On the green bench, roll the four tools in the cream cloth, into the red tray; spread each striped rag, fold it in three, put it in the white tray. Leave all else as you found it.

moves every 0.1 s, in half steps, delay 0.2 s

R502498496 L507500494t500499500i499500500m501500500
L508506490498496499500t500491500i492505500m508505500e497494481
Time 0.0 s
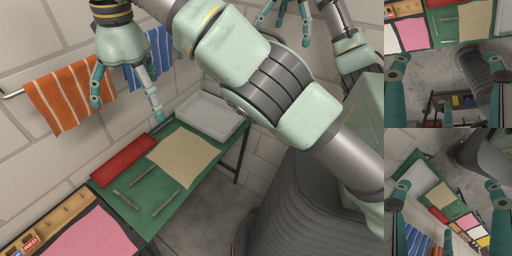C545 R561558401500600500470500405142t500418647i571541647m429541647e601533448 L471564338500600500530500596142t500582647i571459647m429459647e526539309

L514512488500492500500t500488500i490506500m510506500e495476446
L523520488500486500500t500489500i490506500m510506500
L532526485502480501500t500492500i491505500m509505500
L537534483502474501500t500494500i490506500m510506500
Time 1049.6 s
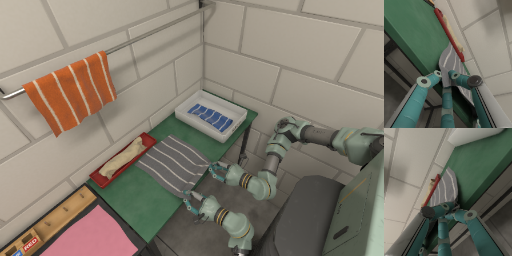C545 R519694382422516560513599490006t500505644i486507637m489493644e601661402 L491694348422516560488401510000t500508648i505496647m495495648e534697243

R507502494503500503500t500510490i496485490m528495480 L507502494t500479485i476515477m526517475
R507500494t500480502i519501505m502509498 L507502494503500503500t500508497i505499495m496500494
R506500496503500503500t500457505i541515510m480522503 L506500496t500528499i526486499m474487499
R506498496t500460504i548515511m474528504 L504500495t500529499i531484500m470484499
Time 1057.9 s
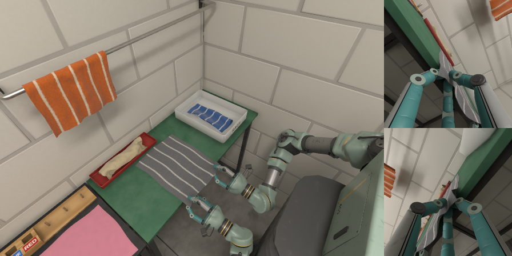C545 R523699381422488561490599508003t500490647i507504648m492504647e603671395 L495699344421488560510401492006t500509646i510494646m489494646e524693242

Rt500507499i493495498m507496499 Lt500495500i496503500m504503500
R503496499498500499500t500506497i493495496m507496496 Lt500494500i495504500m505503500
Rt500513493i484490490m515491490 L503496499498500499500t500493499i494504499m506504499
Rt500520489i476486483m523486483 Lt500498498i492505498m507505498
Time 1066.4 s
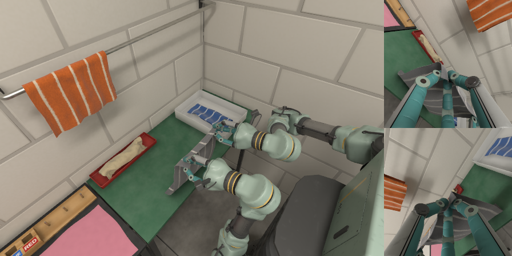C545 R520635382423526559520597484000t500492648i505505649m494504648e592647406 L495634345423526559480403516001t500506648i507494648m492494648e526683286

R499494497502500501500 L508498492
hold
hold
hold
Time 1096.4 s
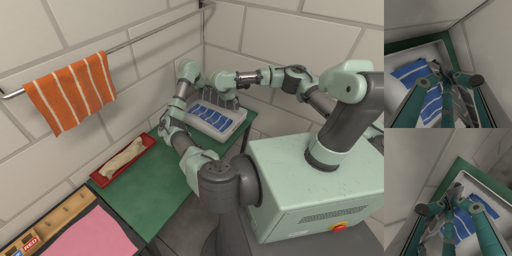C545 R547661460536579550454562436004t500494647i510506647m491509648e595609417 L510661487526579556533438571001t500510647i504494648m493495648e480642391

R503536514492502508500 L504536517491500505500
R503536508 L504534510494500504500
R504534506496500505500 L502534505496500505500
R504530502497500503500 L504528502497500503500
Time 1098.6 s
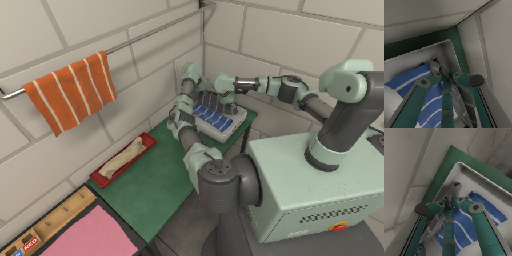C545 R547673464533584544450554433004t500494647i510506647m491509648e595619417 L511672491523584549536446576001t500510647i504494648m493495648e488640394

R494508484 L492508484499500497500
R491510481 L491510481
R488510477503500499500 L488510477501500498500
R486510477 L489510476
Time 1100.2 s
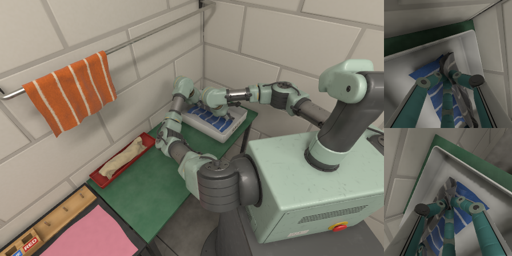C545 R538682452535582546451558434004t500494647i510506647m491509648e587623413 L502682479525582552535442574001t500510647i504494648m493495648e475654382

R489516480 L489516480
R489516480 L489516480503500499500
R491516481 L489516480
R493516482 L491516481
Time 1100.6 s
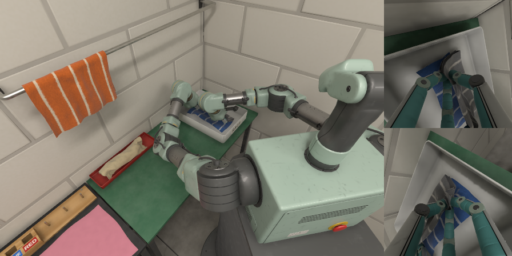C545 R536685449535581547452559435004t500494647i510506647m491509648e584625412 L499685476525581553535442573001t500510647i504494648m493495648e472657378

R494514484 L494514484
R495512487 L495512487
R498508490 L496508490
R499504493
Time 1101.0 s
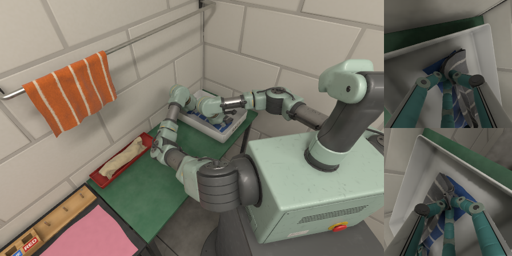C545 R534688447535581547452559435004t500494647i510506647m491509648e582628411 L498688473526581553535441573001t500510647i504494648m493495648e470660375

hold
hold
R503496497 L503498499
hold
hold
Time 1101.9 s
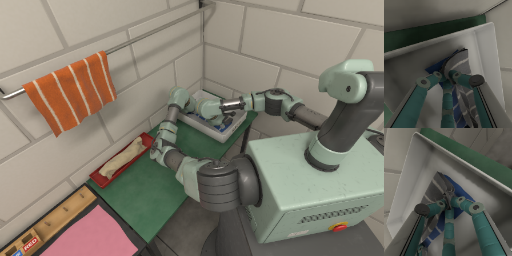C545 R533689446536580548452560436004t500494647i510506647m491509648e581628410 L497689473526580554535441573001t500510647i504494648m493495648e470660374

R497496488506500496500e487510490 L499494493505502498500
R499496491 L498494495505500498500
R500496494503500497500 L498496495505500498500
R500496494503500497500m521484484 L499496493505500498500m523515483
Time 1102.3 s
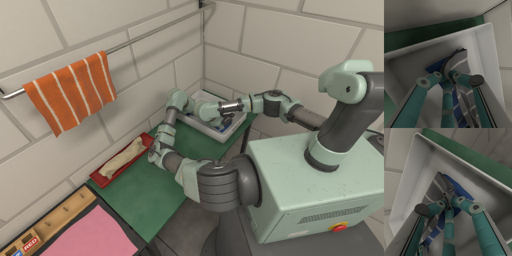C545 R532689445537578550453563438004t500494647i510506647m491509648e579629409 L496689472527578556534438570001t500510647i504494647m493495648e468662372

R500494494t500510493i485491490m515488489 Lt500487493i487511489m516510488
Rt500497497i497498496m502495495 L502494496502500501500t500500497i502503496m501502495
R502494496499500502500t500488499i506503499m493501498 L501494498499500502500t500509499i512497499m491496498
Rt500487500i507505500m491503499 L501494498497500503500t500511500i514496500m489495499
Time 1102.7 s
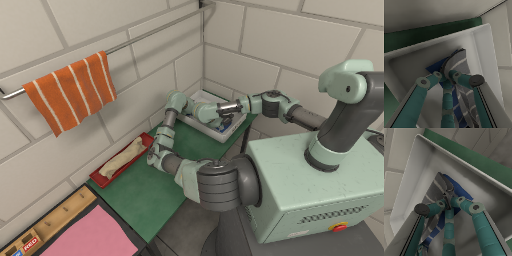C545 R532688444538577551454564438005t500492647i511505647m491508647e578629408 L496689471528577558534436569002t500510647i504494647m493494648e467663370

R503494497497500503500t500488501i508506501m490504501 Lt500510501i514495501m488494501
Rt500495501i504503501m495502501 L503494497497500501500t500504501i507497501m494497501
R502494496t500499500 L503494497497500501500i502499500
R502494496497500503500t500501500 L502494496497500501500t500499500i499500500m501501500
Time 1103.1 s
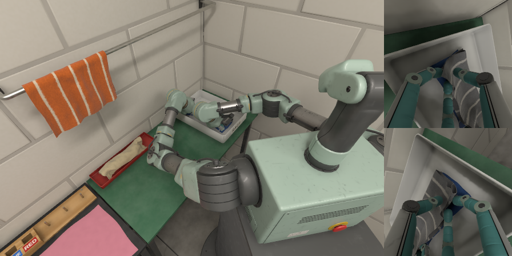C545 R532688444537578550453563437026t500478647i518510646m482510646e579628409 L495688471527578556534437570026t500521647i518490647m482489647e467662371

R502492496494500504500t500501500m501500500 L500492496494500504500
R502490494491500507500 L500492494490500504500
R499490493490500509500 L500488494487500505500
R499488493489500511500 L499488493486500507500
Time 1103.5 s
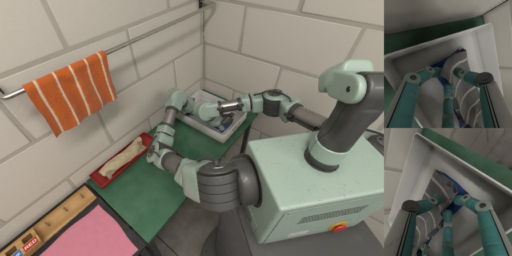C545 R531687443535581547452559435025t500480647i518510647m483510646e580628409 L495688470526581553535441573024t500520647i517490646m483490647e467660372

R498488490487500510500 L497488492486500507500
R498486490487500510500 L495486491486500507500
R496484490 L496484490
R496482490 L496482490
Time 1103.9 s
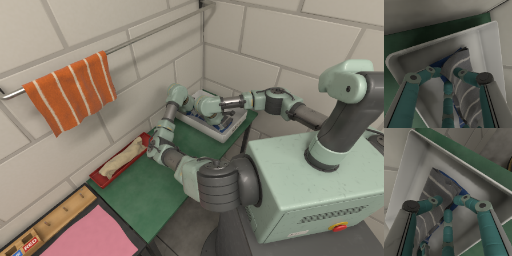C545 R530686442531585542449552431025t500480647i518510647m483510646e582627411 L494686470523585547537448577024t500520647i517490646m483490647e468656375

R497480488 L494482489
R497478488 L494478489
R496476490 L496474490
R496474490 L496472490
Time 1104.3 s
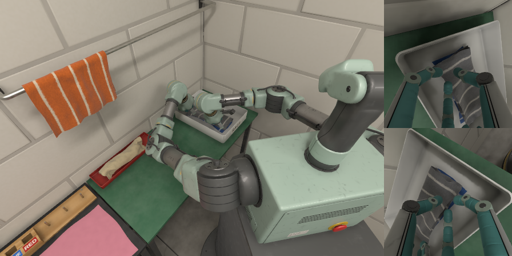C545 R529683441530587540448550431025t500480647i518510647m483510646e582625411 L493683468522586545538450578024t500520647i517490646m483490647e466655376

R498472490503500499500 L497470488502500501500
R499470487503500497500 L497468488504500500500
R499466487506500496500 L499466487505500498500
R500462485506500496500 L502462486506500496500
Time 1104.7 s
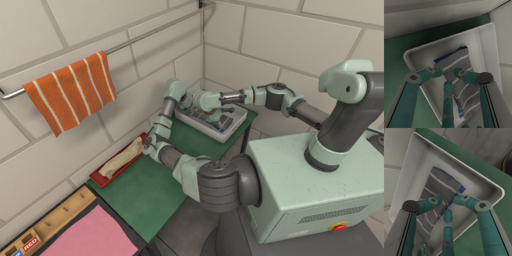C545 R528679440530586541449551431025t500480647i518510647m483510646e581621411 L492680466522586546538449577024t500520647i517490646m483490647e464653375

R503460484506500496500 L503460484506500496500e492498494
R504458484506500496500 L503458484508500497500
R505456483506500496500 L505456483
R505456483504502495500 L505456483505500498500
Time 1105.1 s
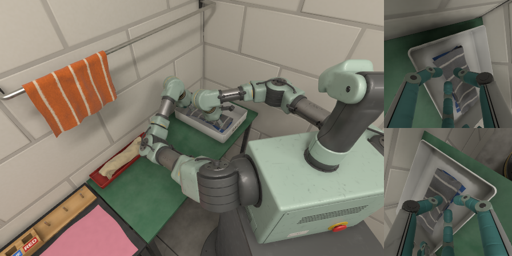C545 R528673437532584544450555433025t500480647i518510647m483510646e579615411 L492673464524584549537445575024t500520647i517490646m483490647e461652373

R504468486 L504466486
R504482491 L503482493503500499500
R502494496500500500500
R503496499
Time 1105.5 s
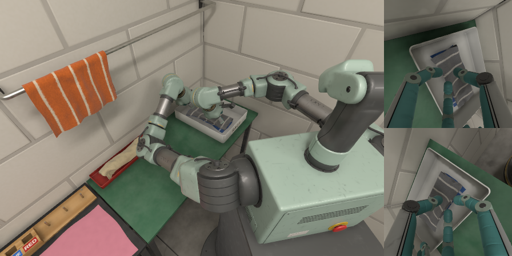C545 R528668435534582546451557434025t500480647i518510647m483510646e578609410 L492668462524582551536443574024t500520647i517490646m483490647e459651372

hold
hold
hold
B498500503
B494502511
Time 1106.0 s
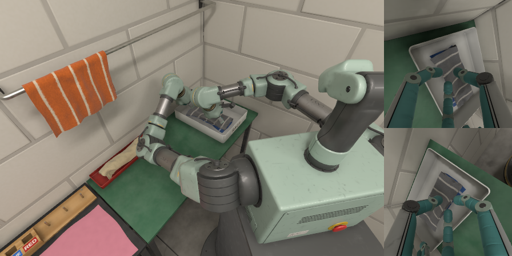C545 R528667435534582546451557434025t500480647i518510647m483510646e578609410 L492668462525582551536443574024t500520647i517490646m483490647e459651372

B487503523
B480505535
R500494489 B473506547
B468507557
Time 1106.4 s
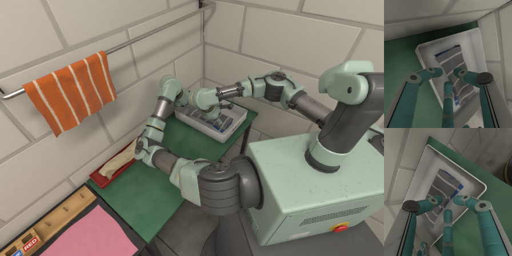C545 R523668431532582547454557432025t500480647i518510647m483510646e572609405 L486668456522582552533443576024t500520647i517490646m483490647e455651360

B463508565
B460508571
B457508577
B455508580
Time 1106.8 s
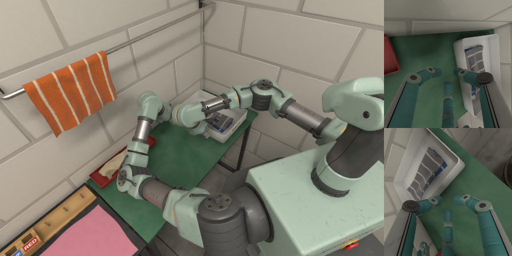C545 R503667405524582552466557425025t500480647i518510647m483510646e555609389 L462668424513582555519443580024t500520647i517490646m483490647e448651323

B454509581
B455509580
B456509577
B459508571
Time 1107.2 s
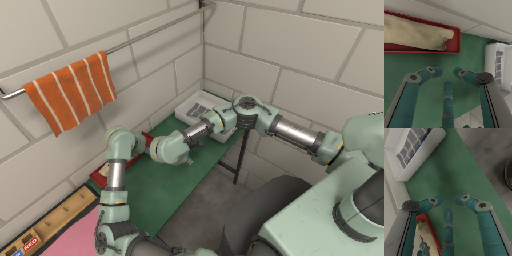C545 R484667368511582556484557419025t500480647i518510647m483510646e538609364 L439668377500582557501443582024t500520647i517490646m483490647e449651276

B464507564
B469506556
B474506546
B481505535
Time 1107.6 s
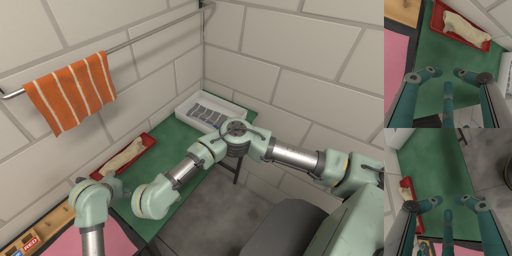C545 R474667333500582557501557418025t500480647i518510647m483510646e528609341 L429668333489582556484443580024t500520647i517490646m483490647e458651238

B488503523
hold
hold
hold
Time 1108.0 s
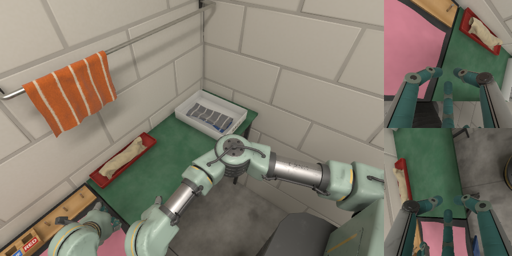C545 R472667316495582557508557418025t500480647i518510647m483510646e526609332 L427668312484582555477443579024t500520647i517490646m483490647e463651224

hold
hold
hold
hold
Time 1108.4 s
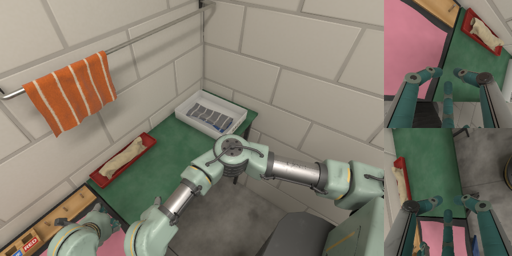C545 R472668318495582557508557418025t500480647i518510647m483510646e526609332 L427668314484582555477443579024t500520647i517490646m483490647e463651224

hold
hold
hold
hold
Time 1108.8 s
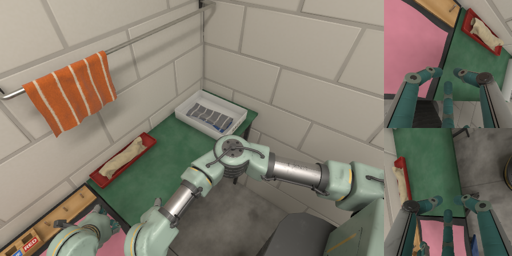C545 R472667317495582557508557418025t500480647i518510647m483510646e526609332 L427668313484582555477443579024t500520647i517490646m483490647e463651224

hold
R502494505504496502500t500497500i502501500m497501500 L502492501504498502500t500503500i503499500m497498500
R501490513507492503500t500496500i504502500m496502500 L501490503507496503500t500504500i503498500m496498500
R500484526513488505500t500495500i505503500m495503500 L502484505512492507500t500505500i505497500m495497500
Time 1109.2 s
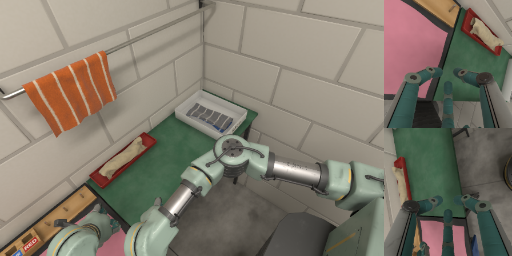C545 R472667318494582558509558419027t500478647i518511647m482510646e526609332 L427667313483581555477442578026t500522647i518490646m482490646e463651224

R497480533517484507500i503502500 L502480505516488509500i503498500m497498500
R496478542520480509500t500495500i505503500m495503500 L501476507519486510500t500505500i505497500m495497500
R494476545522476509500i503502500 L501476507521484511500t500503500i503498500m497498500
R492474549524476510500t500494500i505503500m495503500 L501474509523484512500t500506500i506497500m494497500
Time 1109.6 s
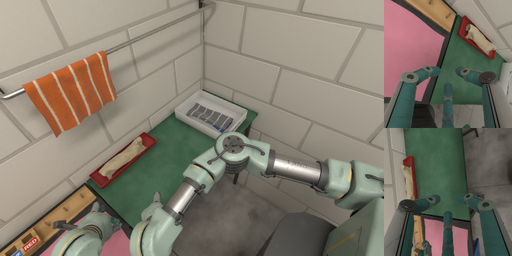C545 R471665323486576563513565425036t500474647i522513647m478513646e527608336 L426665314477576561475435572036t500526647i522487646m478487647e464654222

R491474548524476510500t500497500 L501472509523482512500t500503499i503498500m497498500
R491474548524476510500t500494500i506503500m495503500 L502472512523484512500t500506500i506497500m494497500
R491474548524474510500t500497500i503502500m497502500 L503472512522484514500t500503500i503498500m497498500
R491474548524474510500t500494500i506503500m494503500e522530546 L506474511522484514500t500506500i506497500m494496500
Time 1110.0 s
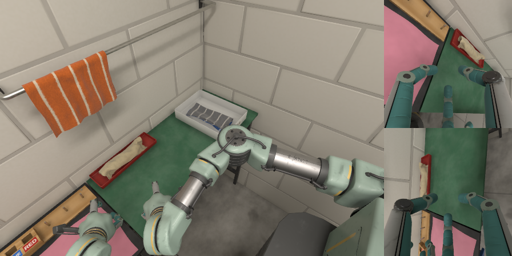C545 R468661331473566570519575437047t500468647i527516647m473516646e530609342 L426661316465565567473424560047t500531647i527484647m473485647e467659220

R490474545524476510500i504502500m496502500e523532542 L506474511521484511500t500505500e515526506
R494482530517484507500 L505482509516488509500m497498500e507508494
R497488516 Le488478477
Rt500499500 Le475456466
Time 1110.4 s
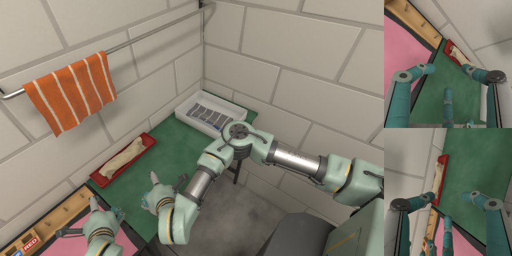C545 R466656339459554574523584451059t500463647i532519647m468518646e534612349 L426657318455554571474416547059t500538647i532482647m467481647e470663220

Le468446463
Le468442467
Le471440470
Le474442474
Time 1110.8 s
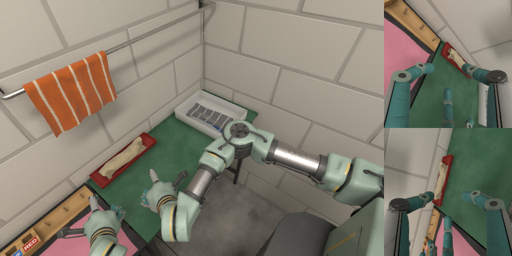C545 R465656339458553574523585452060t500462647i533519647m467519646e534613350 L426656318454553571474415546060t500538647i533481647m467481647e465655214

Rt500498500i502501500m498501500 L503494499t500502500i502499500m498499500e476442479
R500492511507492503500t500497500i503502500m497502500 L504490502506496502500t500503500i503498500m497498500e486464487
R495484528515484506500 L504482506515490506500
R489478541522478509500 L508478512520486509500m498499500
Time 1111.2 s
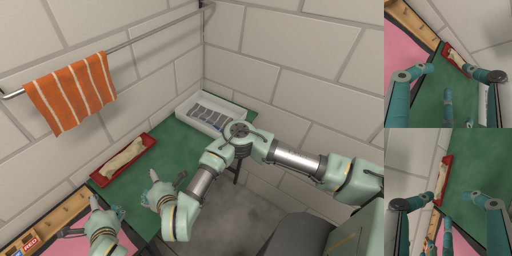C545 R465656340457552574523585453063t500461647i534519647m466519646e534613350 L426656318453552571474415545063t500539647i534481647m466480647e461646209

R489474547524476510500 L509476515523484512500
R484472548524478515500 L505472519523486516500
R481468546525482517500 L500468522525486519500
R474466546526486522500 L494466530526490522500
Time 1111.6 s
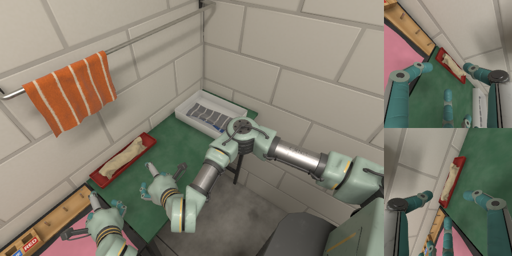C545 R462652347445540573523592468066t500459647i536520647m465520646e539615357 L426652320444540573476408532066t500541647i536480647m465479647e463650211

R472462545525490523500 L487462536525490523500
R472460547524492525500 L483462541524492525500
R472460545524492525500 L482460542524490525500
R472462545524490525500 L485462541526490526500
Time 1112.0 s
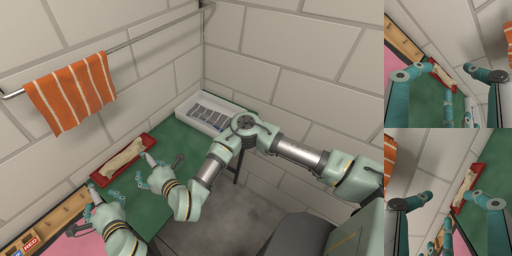C545 R457646355436521574512598483066t500459647i536521647m465520646e542614360 L423646326436521574487402517066t500541647i536480647m465479647e466657217

R472464547524490525500 L486462539526490526500
R472462547526490526500 L486464539526492526500
R472462547526492526500 L486462539523492527500
R472462545526492526500 L485462541524492525500
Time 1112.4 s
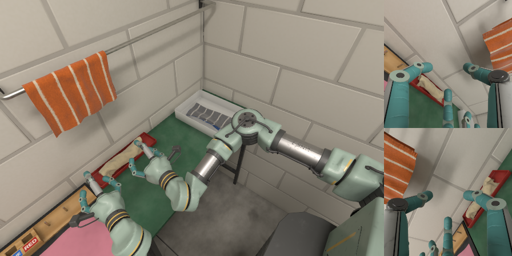C545 R451639363430500572498600498066t500459647i536521647m465520646e543612362 L420639333430500572502400502066t500541647i536480647m465479647e470663225

R472462545524492525500 L486462539526490526500
R471462544524490525500 L486462539526490526500
R470462546524490525500e488502486 L486462539525490528500e529516554
R472462547524492525500e484508480 L483460541523492527500e540512586
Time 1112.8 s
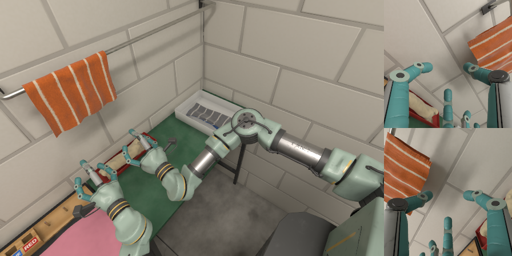C545 R445633371429479567483598512066t500459647i536521647m465520646e543612362 L417633340428479566517402487066t500541647i536480647m465479647e476668236

R472462545524492525500e484520480 L483460541523492527500e536500589
R472462540522492525500e486534481 L486464539523492523500e534490588
R475468539521492522500e487542479 L489468537521492522500
R480474533518494519500 L492472529518494519500
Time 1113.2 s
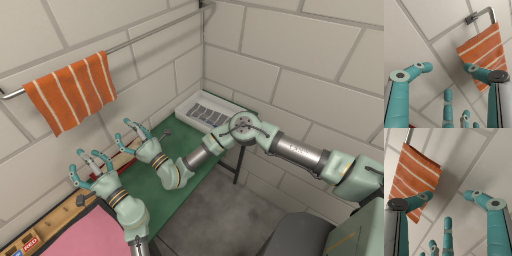C545 R439625380431457558466590526066t500459647i536521647m465520646e541614360 L413626348430458557533409474066t500541647i536480647m465479647e482669250

R485478524516494513500 L495474522515494517500
R493484512510496508500 L499480513
hold
L503492499501500503500
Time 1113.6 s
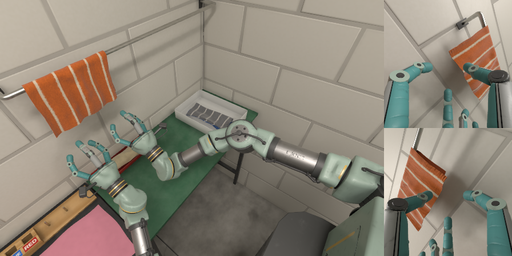C545 R436622384433447552458585532066t500459647i536521647m465520646e539619357 L411622352432447552542415468066t500541647i536480647m465479647e482664258

hold
hold
hold
hold
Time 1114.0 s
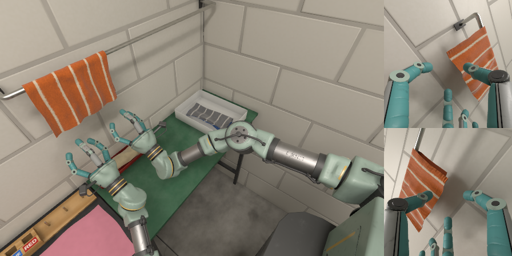C545 R436622384433447552458585532066t500459647i536521647m465520646e539619357 L411622352433447552542415468066t500541647i536480647m465479647e482663258

hold
hold
hold
hold
L503496497
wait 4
R492488503500498500500e494512489 L495490507500502500500
R481480509500496500500e490516483 L489484515500504500500
R473476513500494500500e484518476 L482480523500506500500
R475476513500494500500 L482480523500506500500
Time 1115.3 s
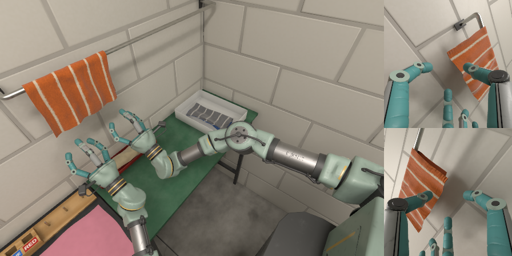C545 R435621385432447551458585532066t500459647i536521647m465520646e539620356 L410621353433447552542415467066t500541647i536480647m465479647e481661259

R477478512500494500500 L483480521500506500500
R479476513500494500500 L484478517500506500500
R480478511 L484480517500506500500
R482478512 L485480515
